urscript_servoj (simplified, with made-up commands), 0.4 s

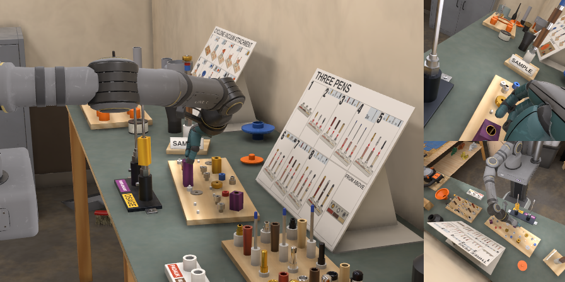R joints 14 88 70 55 -34 62 -48, 522 255 853, -35 8 -93, 21 98 0, 20, tips 14 16 91, 14 62 92, 5 36 62. Torso joints 577. Base. Camera 144 -1222 1339, 27 92 -28, 96 -29 -1
servoj([0.2422, 1.5371, 1.2295, 0.9607, -0.5936, 1.0783, -0.8411])
rq_move(191)
set_thumb([0.014, 0.016, 0.091])
set_index([0.014, 0.062, 0.092])
set_middle([0.005, 0.036, 0.062])
set_torso([0.577])
set_base([0.000, 0.000, 0.0000])

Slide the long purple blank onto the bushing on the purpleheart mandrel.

servoj([0.2254, 1.5949, 1.2546, 0.9264, -0.6461, 1.0670, -0.8444])
set_thumb([0.013, 0.016, 0.091])
set_index([0.013, 0.062, 0.091])
set_middle([0.005, 0.037, 0.062])
set_torso([0.579])
set_base([0.000, 0.000, 0.0002])
